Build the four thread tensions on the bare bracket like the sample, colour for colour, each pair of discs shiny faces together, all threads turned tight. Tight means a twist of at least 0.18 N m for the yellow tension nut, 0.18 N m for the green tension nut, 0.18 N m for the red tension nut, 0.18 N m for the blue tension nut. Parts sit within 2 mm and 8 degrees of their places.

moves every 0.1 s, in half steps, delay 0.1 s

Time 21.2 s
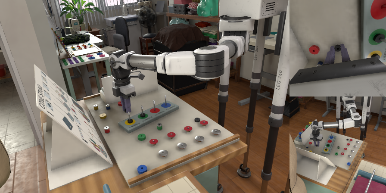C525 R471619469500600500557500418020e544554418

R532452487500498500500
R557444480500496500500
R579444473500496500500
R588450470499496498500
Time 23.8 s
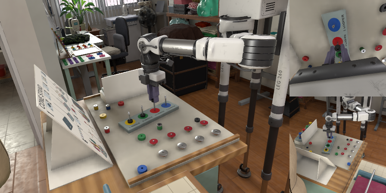C525 R502604459501600500562499422020e574546407

hold
R500510500
R500522500
R500536500e500526496
R500542500
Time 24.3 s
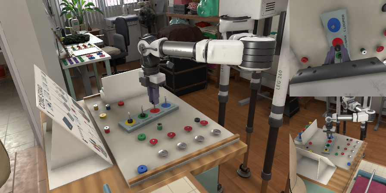C525 R502607459501600500562499422020e574547407

R500536500
R500524500
R500514500
R500510500500498500512
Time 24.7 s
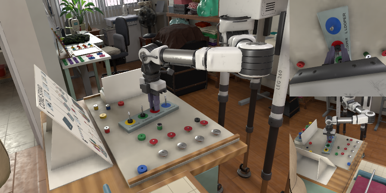C525 R502614459501600500562499422020e574551406

R500506500
hold
hold
hold
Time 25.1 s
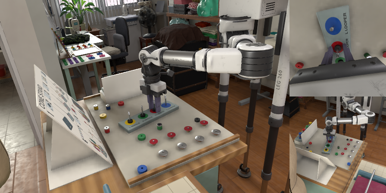C525 R502615459501600500563499422032e574552406

hold
R500484500
R502466499
R505444497500498500500
R511432494500494500500
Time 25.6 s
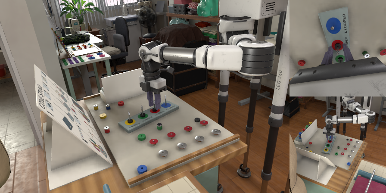C525 R502610459501600500563499422032e574550406

R526442486500486500500
R542466477500476500500
R554492470500468500500
R560508467500464500500
